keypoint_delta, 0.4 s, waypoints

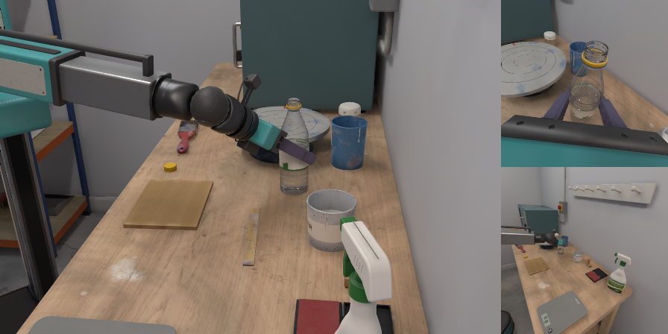R 94 484 1082, 67 58 47, 58 0 -82, 60. Camera 572, -1 43 90, 100 3 0

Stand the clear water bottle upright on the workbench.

R500501499482500526517500477
